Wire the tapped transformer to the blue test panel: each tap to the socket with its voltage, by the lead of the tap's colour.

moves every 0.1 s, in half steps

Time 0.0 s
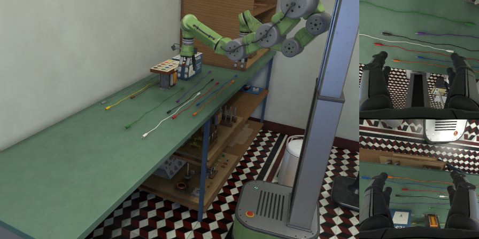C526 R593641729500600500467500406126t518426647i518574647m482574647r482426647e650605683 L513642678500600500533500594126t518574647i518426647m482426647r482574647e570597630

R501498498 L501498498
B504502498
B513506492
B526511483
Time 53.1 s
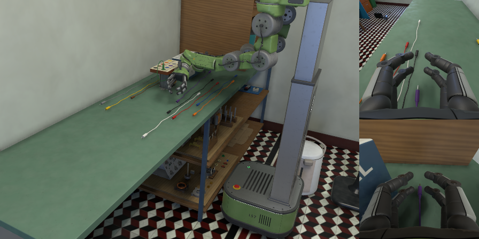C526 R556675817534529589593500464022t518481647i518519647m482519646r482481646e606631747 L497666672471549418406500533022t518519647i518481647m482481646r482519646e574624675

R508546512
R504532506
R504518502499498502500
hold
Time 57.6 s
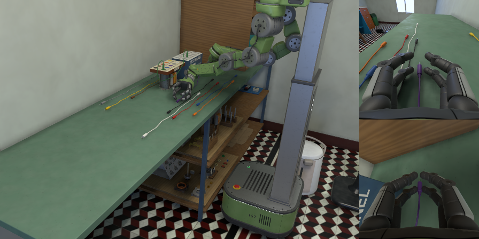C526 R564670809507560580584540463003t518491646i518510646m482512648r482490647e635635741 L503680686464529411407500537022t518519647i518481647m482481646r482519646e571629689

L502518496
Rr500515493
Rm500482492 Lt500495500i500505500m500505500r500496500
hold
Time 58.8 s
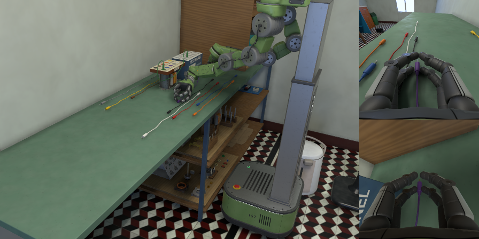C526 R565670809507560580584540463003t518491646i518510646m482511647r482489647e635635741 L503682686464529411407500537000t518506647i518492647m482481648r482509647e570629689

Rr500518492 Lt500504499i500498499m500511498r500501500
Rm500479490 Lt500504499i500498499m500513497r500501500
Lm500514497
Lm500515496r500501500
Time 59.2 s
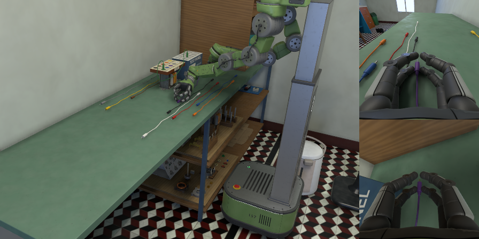C526 R565670809507560580584540463003t518491646i518510646m482511647r482489647e635635741 L503682686464529411407500537002t518509647i518491647m482483649r482509647e570629689

R499492497498502505500r500519492 L500498496m500516495
R496478498492508512500 L502484496505498502500m500517495r500501499
R496468498487510518500m500478489 L503470497512496508500m500514495r500499499
R497464497485512520500r500520491 L510464502521496512500r500495498
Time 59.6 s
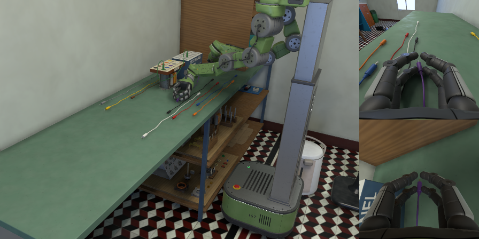C526 R563667810506564577579544457003t518491646i518510646m482511647r482489647e635634742 L503679686465532412407497536003t518509647i518490647m482492647r482516648e572629687

R500464496485512520500 L516468503527494512500r500492498
R499462497487512520500 L518472504531492514500m500508496r500491497
R498466499487512520500m500478489r500521491 L515474505534490517500r500489497
R496468498487510520500 L514478504535490515500r500488496
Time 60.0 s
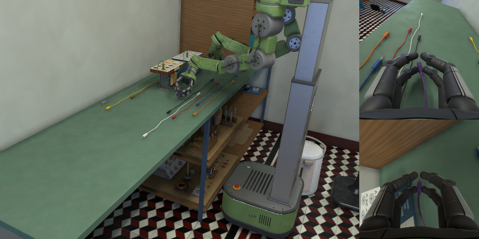C526 R563660809502572569568550446003t518491646i518510646m482511647r482489647e634631743 L506674687465547419406480529003t518509647i518490647m482492647r482516648e578629681

R498474499488508517500m500477489 L510482502527492512500m500507496r500487496
R499486497r500521490 L506490501r500487495
R501496498r500522490 Lr500486495
Rm500477488 Lr500486495
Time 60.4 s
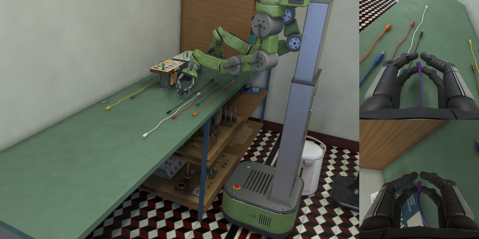C526 R562657809499576565562552441003t518491646i518510646m482511647r482489647e633630743 L507672688465555424407472523003t518509647i518490647m482490647r482513647e580629678

Lr500486495
Rr500522489 Lr500486495
R501496498499502502500m500476488 L503498499504498502500m500510495
R501486498494506508500r500523489 L508490501515496506500m500511495r500486494
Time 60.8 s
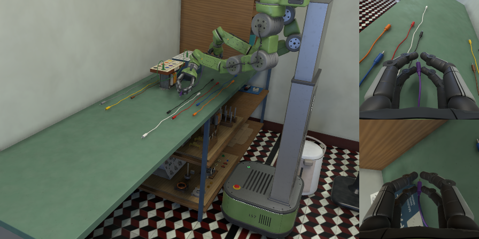C526 R562657809499576565562552441003t518491646i518510646m482511647r482489647e633630743 L507672688465556424407472522003t518509647i518490647m482488647r482511647e580629678

R499474497489508515500 L514482504527492512500
R499466497487510518500 L516478503535492515500m500512495
R497464497487512520500r500523488 L516478503535490515500m500513495r500486494
R497466497486512522500m500475487 L517478505535490515500
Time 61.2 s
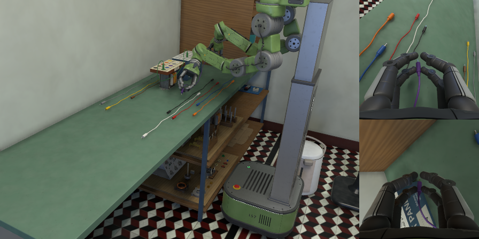C526 R562651808494581559551553432003t518491646i518510646m482511647r482489647e632629745 L510668689463568436409460509003t518509647i518490647m482488647r482511647e585631672

R496468498485512520500r500524488 L516480507535490515500m500514494
R496468498485512520500 L515482506535492515500
R497468497485512520500 L515482505535490515500
R497468497487510520500 L515480505535490515500m500515494r500485494
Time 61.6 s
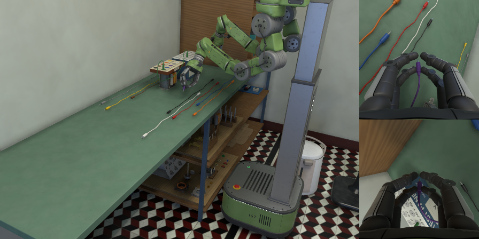C526 R560645808486585550537552423003t518491646i518510646m482511647r482489647e631627747 L513664691459578452414449492003t518509647i518490647m482488647r482511647e590634666

R497468497487510520500 L516480507535490515500
R496470498486512518500m500474486 L516482507535490515500m500516494
R493470501486514518500r500525487 L516484507535490515500m500516493r500485493
R489474504485516513500 L515484506535492515500m500517493
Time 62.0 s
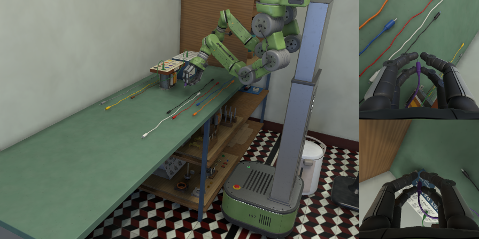C526 R559639807479588543523548415003t518491646i518510646m482511647r482489647e629625749 L516661693453583470421445472003t518509647i518490647m482488647r482511647e595637660

R488476508484518511500 L514482508535492515500
R487478510483518508500 L516482509535490515500
R486480511483520508500m500473486 L516484509535490515500m500518493r500484493
R485482513483520508500 L515484511535490515500m500518492
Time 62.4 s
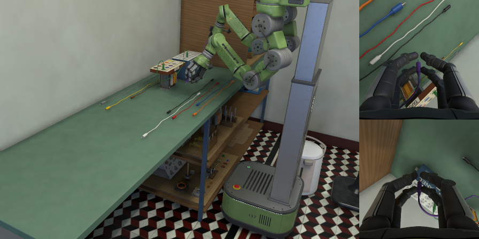C526 R556634809478591536508538408003t518491646i518510646m482511647r482489647e624620753 L519657696445582488430446453003t518509647i518490647m482488647r482510647e600642654

R485480513483520508500m500473485r500526486 L511480514533490515500m500519492
R484480512483520508500 L505472524530490507500
R484480512483520508500 L495460537527488499500
R484482512484520506500 L482444555523486488500m500520491
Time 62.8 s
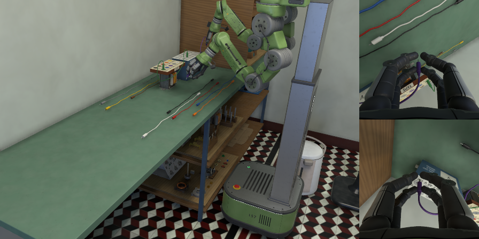C526 R552631812478594528493527404003t518491646i518510646m482511647r482489647e618616759 L519652702441580501437455437003t518509647i518490647m482488647r482511647e601643654

R484480512484520506500m500472485 L472432568520486478500
R485480515484520506500 L467426575518486473500r500483492
R485480515483520508500r500527486 L466422577518484473500
R484482512483520508500m500472484 L467420575518484473500m500520490
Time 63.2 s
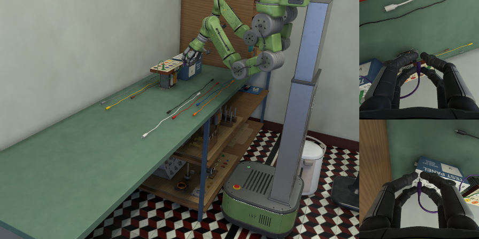C526 R548627815477595520478514404003t518491646i518510646m482511647r482489647e614611764 L513638717455589506439475425003t518509647i518490647m482489647r482511647e584630671

R482482512486518507500 L465422574518486473500m500521490
R477490512486516507500 L464430572516488474500
R471500511489514506500r500527485e480484520 L460446565515488476500r500482492
R466514513491510505500m500471484 L453482551512492483500m500521490
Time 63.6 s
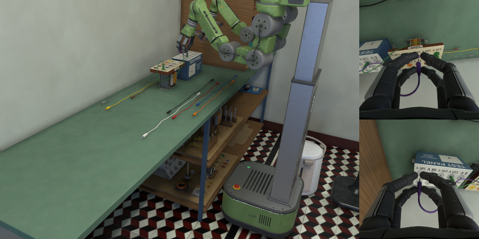C526 R543625818475596513465503406003t518491646i518510646m482511647r482489647e610607769 L506624733472595513444494417003t518509647i518490647m482489647r482511647e568611684

R464524512496506505500r500528485 L446520537509494491500m500522489r500482491
R470534509498504504500 L451552522
R479534504 L463560510r500481491
R489524500m500471483 L483544503m500522489
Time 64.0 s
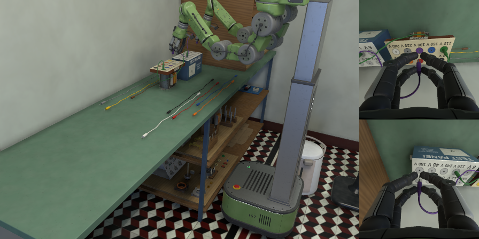C526 R536632820474596511462500407003t518491646i518510646m482511647r482489647e606610772 L496631739476596515447500415003t518509647i518490647m482489647r482511647e559614688

L496518498
hold
Rm500470483 Lm500523489r500480491
Rr500529484
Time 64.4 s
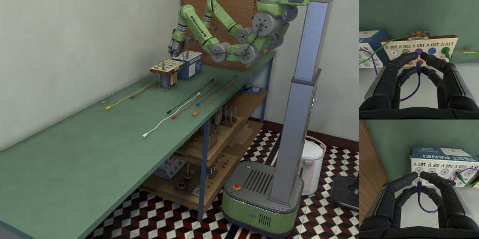C526 R536633820473596511462500407003t518491646i518510646m482511647r482489647e606611772 L495633740475596515446500416003t518509647i518490647m482489647r482511647e559616688

Lm500523488r500480490
hold
L500500496m500523488r500479490
R502496496
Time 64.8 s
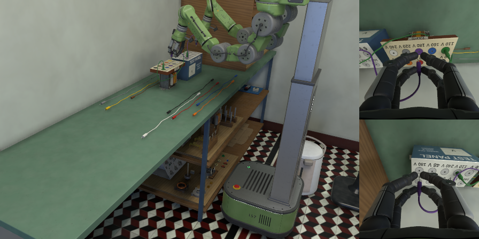C526 R536633820473596511462500407003t518491646i518510646m482511647r482489647e606611772 L495634740475596515446500416003t518509647i518490647m482489647r482511647e559616688

Rm500470482
Lm500524488r500478490
Rm500469482r500530483
R501508498 L501506498r500478489
R501522498502502501500 L501522498498500504500m500524487
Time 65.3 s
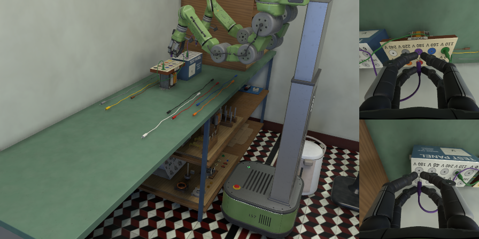C526 R536634820473596511462500407003t518491646i518510646m482511647r482489647e606611772 L495634739475596515446500416003t518509647i518490647m482489647r482511647e559617688

R502536496504502500500 L500534500496500505500r500477489
R502538496504500500500 L502540501495500507500
R503534499 L502532501
R503522499502500501500r500531483 L503522499
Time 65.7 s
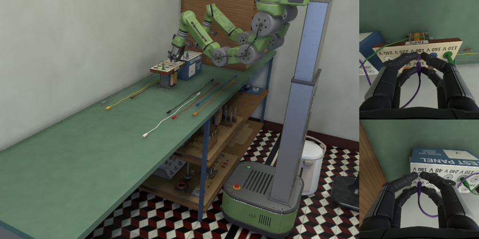C526 R535641820474595513462502408003t518491646i518510646m482511647r482489647e607616770 L494642740472595513447495416003t518509647i518490647m482489647r482511647e562622688

R503514499 L501512498r500476488
R501508498 L502508496m500525487
R499504497m500468481 L499506497
R498502499r500531482 L498504499
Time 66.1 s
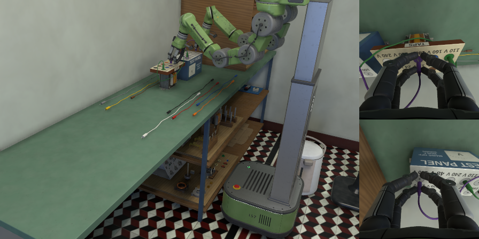C526 R535644820473595514462503408003t518491646i518510646m482511647r482489647e608618769 L494644740472595513447495416003t518509647i518490647m482490647r482511647e562623687

R498502499 L498504499
R498504499 L498504499r500475488
R501504498r500532482 L501504498r500475487
R503504497 L503504497m500525486
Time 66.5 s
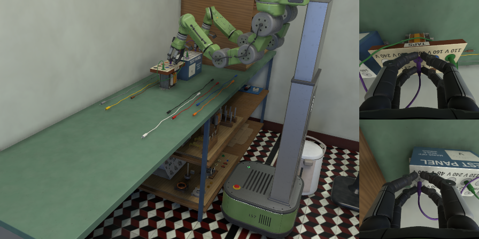C526 R535645821473595514462503408003t518491646i518510646m482511647r482489647e607618770 L494645740472595513447495416003t518509647i518490647m482489647r482511647e562624687

R503504497
Lm500526486r500474487
L501502498
hold
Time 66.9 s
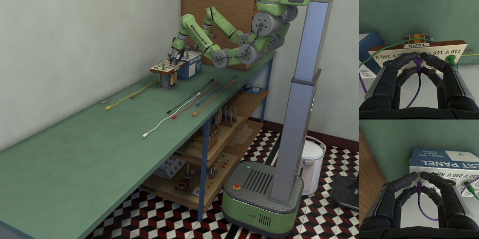C526 R535645821473595514462503408003t518491646i518510646m482511647r482489647e608618769 L494646740472595513447495416003t518509647i518490647m482490647r482511647e562624687

Rm500467480r500532481
hold
R502504496r500533481 L501504498r500473486
R502508496 L503508499
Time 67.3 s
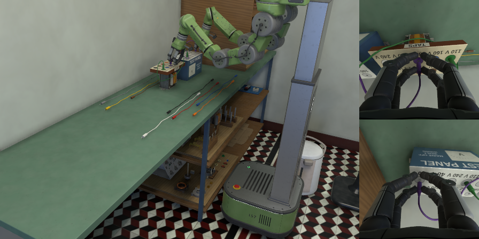C526 R535645821473595514462503408003t518491646i518510646m482511647r482489647e608619769 L494646740472595513447495416003t518509647i518490647m482490647r482511647e562624687

R501512498 L503512497
R501514498 L503514499
R501514498 L503512499
Lm500527486r500472486
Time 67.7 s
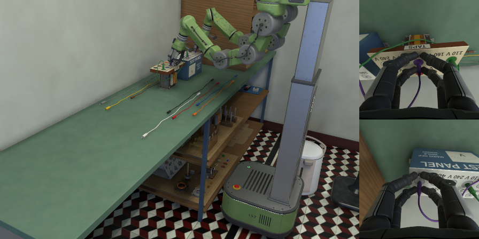C526 R535647821473595514462503408003t518491646i518510646m482510646r482489647e608619769 L494647740471595513447495416003t518509647i518490647m482490647r482511647e563625687

Rt500504500i500496500m500490496r500511496 Lt500495500i500505500m500508497r500491497
R501506498m500497499r500504499 L500506500m500503499r500497499
R501504498t500504500i500496500m500499499r500502499 L500504500t500495500i500505500m500501500r500498500
R501502498t500500499i500498499m500495499r500505499 L501502498t500499498i500504497m500507497r500493497
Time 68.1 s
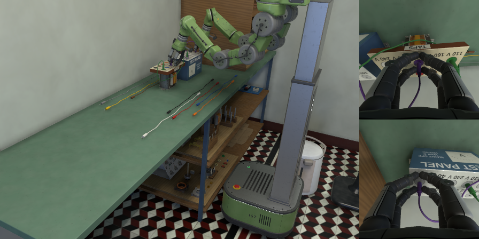C526 R535647820473595514462503408000t518493647i518507647m482512647r482488647e608620769 L494648740471595513447495416000t518506647i518493648m482489647r482512647e563625687

Ri500499499m500496499r500504499 L501498498t500500498i500503497m500506498r500493498
R501498498t500496500i500503499m500499499r500501499 Lt500504499i500498498m500502499r500497498
Rt500493500i500507500m500502499r500498499 Lt500507500i500493500m500498499r500502499
Rt500493501i500508501m500503500r500497500 Lt500508501i500491501m500496500r500503500
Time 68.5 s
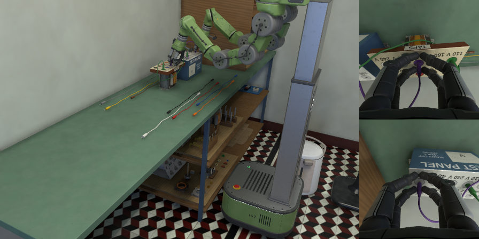C526 R535647821473595514462503408003t518490646i518509646m482513647r482487647e608619769 L494648740472595513447495416002t518510646i518492646m482488647r482513647e563625687

Ri500506501m500503500r500497500 Li500493501r500503500
Lr500502500
Rt500499500m500501500 Lr500501500
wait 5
L503498497
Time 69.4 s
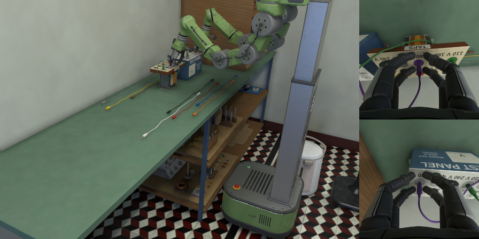C526 R535647821473595514462503408014t518485647i518515647m482515647r482485647e608619769 L494648740472595513447495416014t518515647i518485647m482485647r482515647e563625687

hold
hold
L501498498
R501494498 L501494498
R501474498497500501500 L499476497503500497500
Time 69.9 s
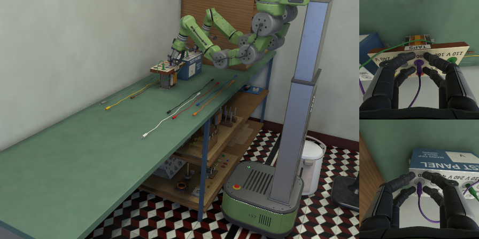C526 R535647821473595514462503408014t518485647i518515647m482515647r482485647e608619769 L495647740472595513447495416014t518515647i518485647m482485647r482515647e563625687

R498454499494500499500 L498460499506500492500
R498464499496500500500 L498466499505500493500
hold
hold
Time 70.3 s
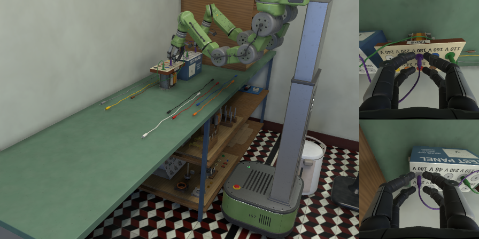C526 R535641821473596511462500408014t518485647i518515647m482515647r482485647e606615771 L494642740475596515446500416014t518515647i518485647m482485647r482515647e560621688

hold
Rt500505500i500494500m500495500r500506500 Lt500495500i500505500m500505500r500495500
hold
Rt500505500m500495500 Lt500495500i500505500m500506500r500495500
Rt500505500i500494500m500495500r500506500 Lt500495500i500505500m500506500r500494500
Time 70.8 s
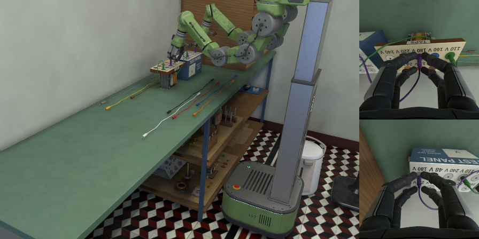C526 R535641821473596511462500408004t518489647i518510647m482511647r482490647e606615771 L494642740475596515446500416006t518511647i518489647m482489647r482511647e560621688

Rt500505500i500494500m500495500r500506500 Lt500495500i500505500m500506500r500495500
Rt500505500i500494500m500495500r500506500 Lt500495500i500505500m500506500r500494500
Rt500505500i500494500m500494500r500507500 Lt500495500i500505500m500507500r500494500
Rt500506499i500493499m500493499r500508499 Lt500494500i500506500m500508499r500492499
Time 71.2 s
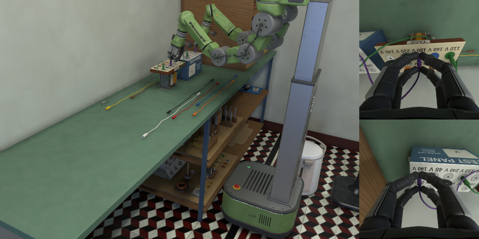C526 R535641821473596511462500408000t518493647i518506648m482509648r482493648e606615771 L494641740475596516446500416000t518506647i518493647m482492648r482509648e560621688

Rt500507499m500492498 Lt500494499i500507499m500504498r500497498
Rt500508497i500488495m500488495r500512495 Lt500493496i500510495m500513494r500487494
Rt500521488i500468481m500468482r500531481 L501504498t500479488i500531482m500533481r500467481
Rt500521488m500469482 Lt500466475i500547461m500549460r500450461
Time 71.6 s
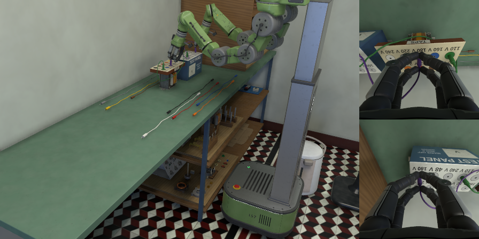C526 R535641821473596511462500408000t518495648i518506649m482508648r482495648e606615771 L494641740475596516446500416000t518504647i518494648m482493648r482509648e560621688

R503502499t500518490i500472484m500473485r500527485 Lt500460467i500553447m500556445r500444446
R503504499t500516491i500473485m500475487r500525486 L501504498t500463471i500550454m500553452r500447453
R503508499t500517491i500472484m500474486r500526485 L501508498t500467476i500546461m500549459r500451460
R501514498t500518490i500470483m500473485r500527484 L501512498t500471480i500543467m500545466r500455467
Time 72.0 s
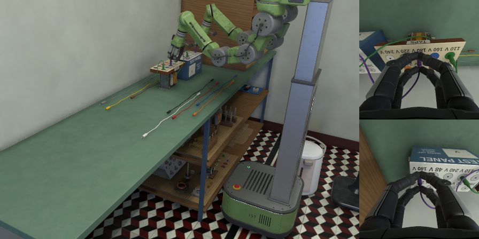C526 R535641821472595511462500408000t518496647i518506649m482506648r482495648e607615771 L494642740475595516446500416000t518503646i518494648m482493648r482508648e560622688

R503520499t500519490i500469482m500472484r500529483 L501518498t500475484i500538473m500541472r500459473
R502524501t500520489i500468481m500471483r500530482 L500522500t500478487i500533478m500536477r500464478
R501530503t500521488i500467480m500470482r500531481 L500526500t500482491i500528484m500531483r500469484
R499534502t500522487i500466478m500469481r500532480 L500528500t500486493i500522488m500525487r500475488
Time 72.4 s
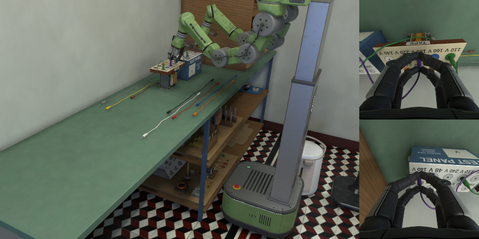C526 R535642820471595512462500407000t518496647i518506649m482506647r482495648e607617771 L494643740474595516446500416000t518503647i518494648m482493648r482509648e560623687

R500538500t500520488i500468480m500470482r500530481 L500530500t500490496i500516493m500519492r500481492
R500536500m500471483r500530482 L500534500t500492497i500512495m500515494r500485494
R498540499t500521488i500467479m500470482r500531481 L500534500
Rt500522487i500466478m500469481r500533480 L500534500i500513494r500484494
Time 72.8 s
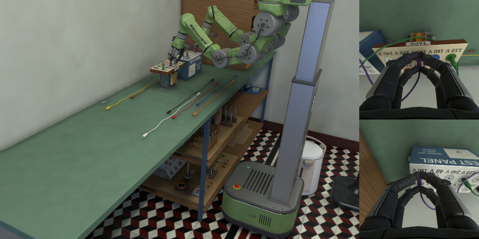C526 R535643821470595513462501408000t518496647i518506649m482506647r482495647e607618771 L494644740473595517446500416000t518504648i518493648m482493648r482509648e561624687

Ri500465477m500468481r500534479 Lt500491495i500514493m500517493r500483493
Rt500523486i500464476m500467480r500535478 Lt500490495i500516493m500518493r500481493
Rt500524486i500463475m500466479r500536477 Lt500489495i500516492m500518493
Rt500525485i500462474m500465478r500537476 Lt500489495i500518492m500519492r500481492
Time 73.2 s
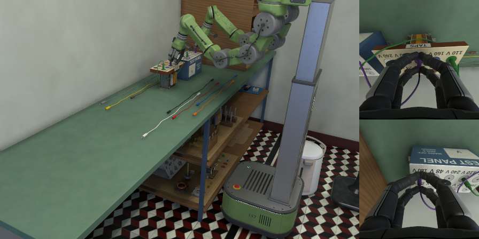C526 R535643821470594513462501408000t518496647i518506649m482506647r482495647e607618771 L495645740473595517446500416000t518504647i518493648m482494648r482508648e561624687

Rt500525484i500461472m500464476r500538474 Lt500488494i500519491m500520491r500479491
Rt500526483i500460471m500463475 Lt500487494i500520490m500522490r500478490
Rt500527483i500459470m500462474r500539472 Lt500486493i500521489m500523489r500477489
R498532499t500527482i500458469m500461473r500540471 L495518502t500485493i500523488m500524488r500476488
R498522499t500528482i500457468m500460472r500541470 L495514502t500484492i500524487m500525487r500474487
R498514499t500529481i500456467m500459471r500542469 L495510502t500484491i500525486m500527486r500473486
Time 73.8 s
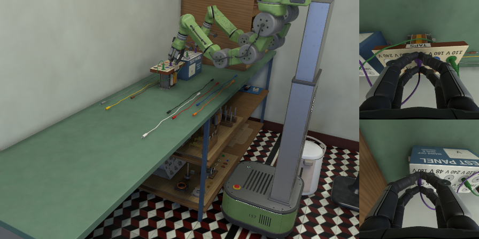C526 R535643821471595513462500408000t518497647i518506649m482506647r482495647e607618771 L495645740474595517446500416000t518503647i518493648m482494648r482508648e561624687

R498508499t500529480i500455465m500459469r500543467 L495508502t500483491i500526485m500528485r500472485
R498506499t500525483i500460471m500463474r500538473 L497506501t500486492i500523487m500524487r500476487
Rt500510492i500479486m500481488r500519487 Lt500497496i500510493m500510493r500489493
Rt500493499i500502496m500503498r500497498 Lt500508499i500496498m500495498r500503498
